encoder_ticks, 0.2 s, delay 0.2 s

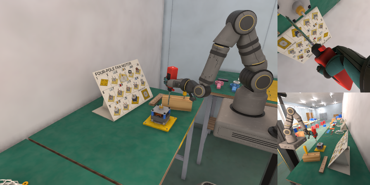R joints -31 20 -1 146 49 -82 -101, 455 24 245, 57 -82 3, 82 58 1, 8, tips 14 23 101, 19 48 103, 3 40 104. Torso joints 590. Base. Camera 139 938 577, 44 -80 -40, -87 -49 1
1694,2277,2037,3705,2602,1115,903,8,14,23,101,19,48,103,3,40,104,590,0,0,2048

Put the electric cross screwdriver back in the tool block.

1762,2270,1980,3642,2673,1171,848,0,14,43,97,17,34,97,4,30,100,590,0,0,2048
